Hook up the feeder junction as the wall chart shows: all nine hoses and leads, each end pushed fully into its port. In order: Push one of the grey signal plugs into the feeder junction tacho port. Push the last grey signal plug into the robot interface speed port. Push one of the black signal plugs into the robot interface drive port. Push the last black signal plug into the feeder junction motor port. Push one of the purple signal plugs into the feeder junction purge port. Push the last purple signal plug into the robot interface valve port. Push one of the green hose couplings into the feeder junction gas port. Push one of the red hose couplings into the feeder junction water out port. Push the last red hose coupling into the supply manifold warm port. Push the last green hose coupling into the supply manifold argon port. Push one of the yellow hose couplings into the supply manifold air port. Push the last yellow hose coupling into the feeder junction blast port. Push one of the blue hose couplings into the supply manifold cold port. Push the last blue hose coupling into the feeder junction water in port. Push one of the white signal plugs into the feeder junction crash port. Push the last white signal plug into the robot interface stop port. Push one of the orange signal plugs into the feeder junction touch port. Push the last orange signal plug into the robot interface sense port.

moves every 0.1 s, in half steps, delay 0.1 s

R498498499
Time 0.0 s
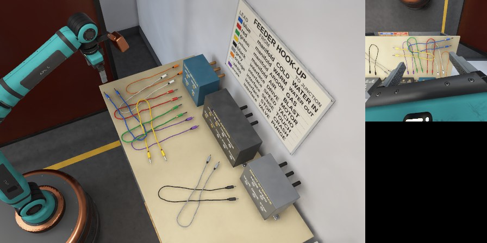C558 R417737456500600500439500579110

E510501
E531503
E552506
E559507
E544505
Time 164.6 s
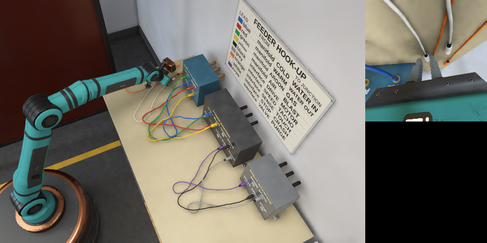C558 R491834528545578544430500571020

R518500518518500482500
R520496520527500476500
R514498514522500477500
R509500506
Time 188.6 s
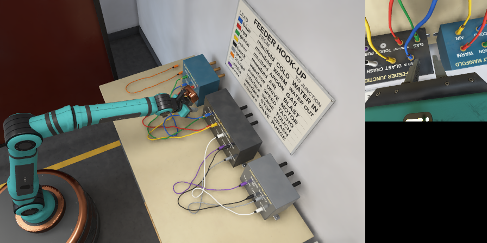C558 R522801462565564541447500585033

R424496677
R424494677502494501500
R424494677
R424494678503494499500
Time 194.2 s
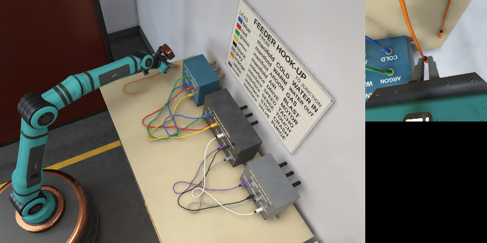C558 R492809534563564544443500582012

R505434348499506502500
R549460338499508502500
R576478335499508502500
R590486336500508500500
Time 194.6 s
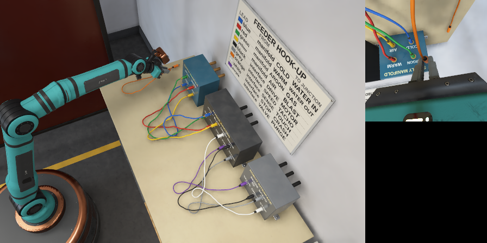C558 R489798512564564542445500584012

R595492335498508499500
R595494336498508499500
R596496336498508499500
R596496336500510500500
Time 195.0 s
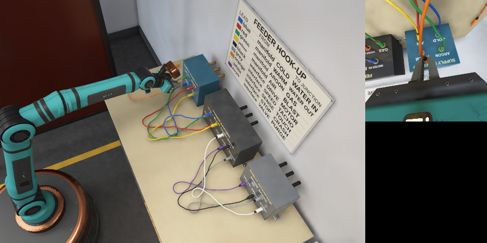C558 R503796487565565539449500586012

R596498336
R596498336500508500500
R597500337498508499500
R595504338498508499500
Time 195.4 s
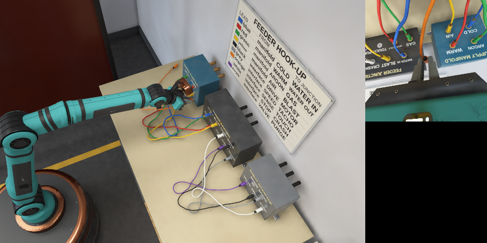C558 R519796462567565537452499588012

R594512340498508499500
R593538352
R585570373500506500500
R567608415
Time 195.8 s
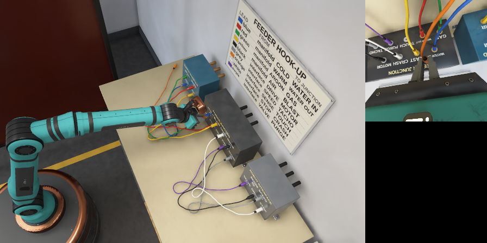C558 R534798437568565534455500589012

R549634455
R533626487499504497500
R521604501
R511564505
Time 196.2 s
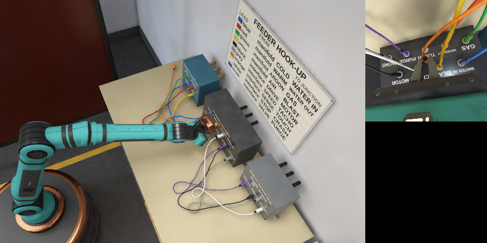C558 R544817427569565533457500590012

hold
R499508502500500500500
hold
hold
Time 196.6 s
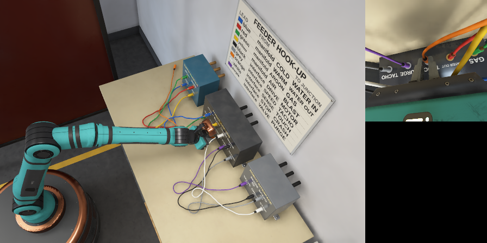C558 R545825427569564532458500591012

hold
hold
R497496501
R497496503
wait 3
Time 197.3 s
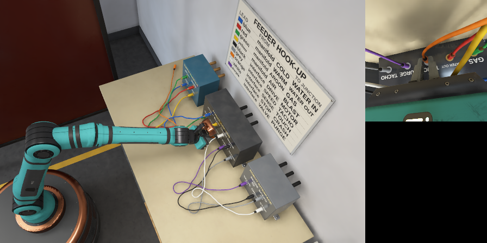C558 R545825428569565532458500591012

hold
R500496500
R504496502499500502500
R507498503
R511498505
R510498507
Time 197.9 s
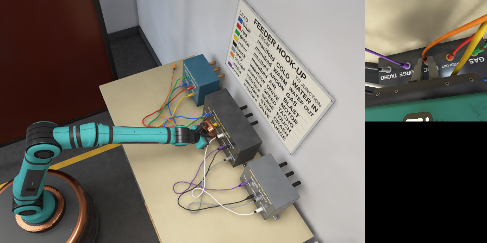C558 R546825428569565532458500591012

R510496507
R510496507
R510496507
R512496508
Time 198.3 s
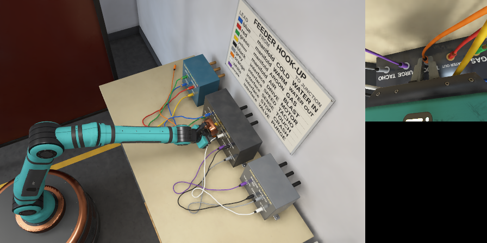C558 R548825429569566532458500591012

R515496507
R515496507
R516496508
R516496508
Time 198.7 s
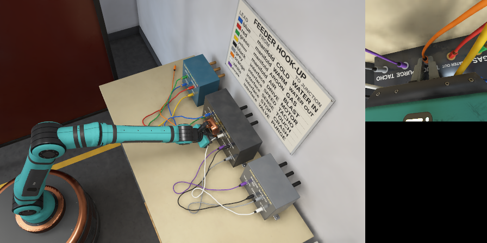C558 R549825429568566532458500591012

hold
R506498505
R501496503
R497496501
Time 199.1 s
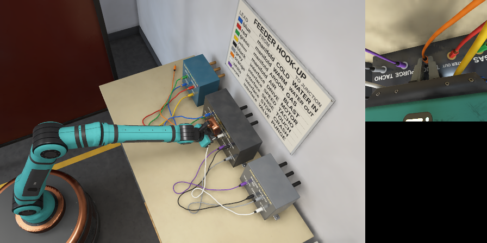C558 R550825430568566532458500591012

R496496500
R494496499
hold
R494496499
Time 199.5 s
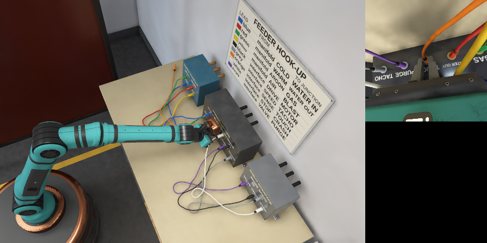C558 R550825430569565532458500591012

hold
hold
R497496501500500500500
hold
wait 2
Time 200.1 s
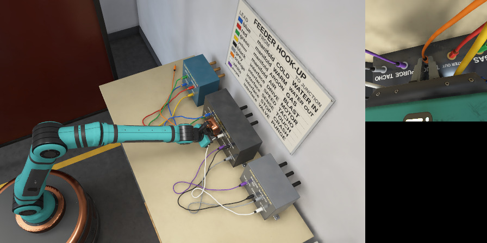C558 R550825430569565532458500591012

R496496500500500500514
hold
hold
R498496499
R489494495
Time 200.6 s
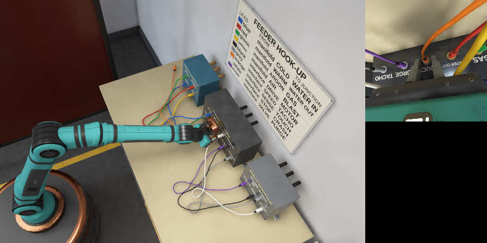C558 R550825430569565532458500591026

R465488484
R436470471500498500500
R411436459
R401404461500496500500
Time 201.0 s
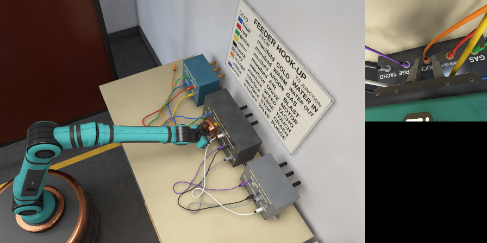C558 R545823427569565532458500591026

R407376481500494500500
R417378521500490500500
R423416578500486500500
R424458627500484500506
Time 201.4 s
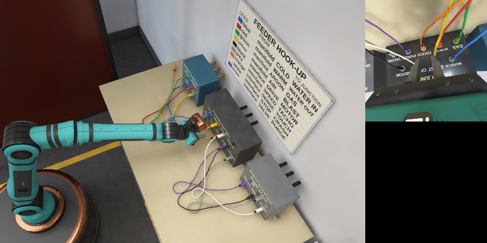C558 R531806425568565534455500589026

R422492660500480500500
R420504673500480500516
R417504676500478500500
R415502676500476500511
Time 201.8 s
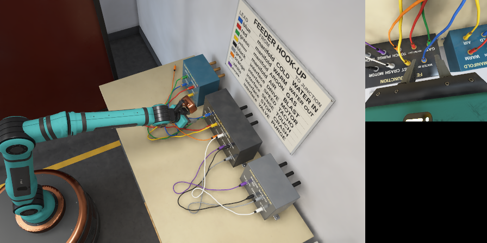C558 R519804449564565540446500584044

R413500677501476498500
R412500675503476500506
R411498676503476500500
R412498675503476500500
